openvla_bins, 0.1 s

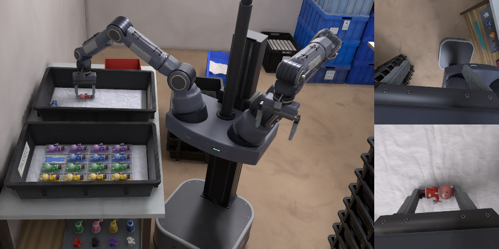R -521 -148 2089, -7 88 47, -98 2 -20, 70. L 299 18 1400, -9 80 59, -86 -36 36, 110. Base. Camera 1184, 9 -80 -59

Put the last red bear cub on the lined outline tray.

128 125 126 128 128 128 150 128 128 128 128 128 128 255 128 128 128
